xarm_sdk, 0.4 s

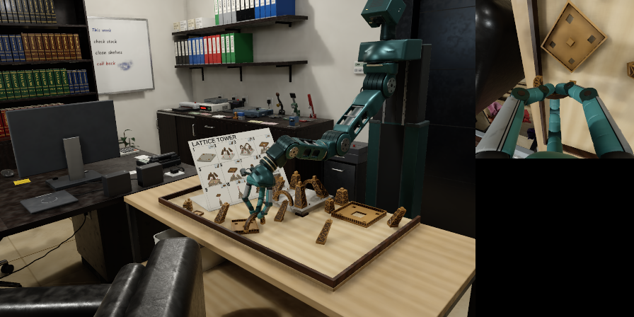R 744 -66 99, 26 1 -96, -84 50 -23, 8, tips 0 -9 152, 9 5 151, -15 8 153. Base. Camera 1526 736 594, -64 -72 -26, -74 67 -4
arm.set_servo_cartesian([743.5, -65.9, 98.9, -166.8, 7.8, -118.9])
arm.set_gripper_position(44)
arm.move_thumb(0.0, -9.5, 151.8)
arm.move_index(8.6, 4.9, 151.3)
arm.move_middle(-14.7, 8.5, 153.5)
base.move(0.0, 0.0, 0.0)

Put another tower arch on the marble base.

arm.set_servo_cartesian([743.7, -65.9, 142.5, -166.8, 7.8, -118.9])
arm.set_gripper_position(0)
arm.move_thumb(-1.0, -4.4, 149.7)
arm.move_index(1.6, 4.5, 148.3)
arm.move_middle(-0.7, -0.5, 145.5)
base.move(-0.3, 0.0, 0.0)
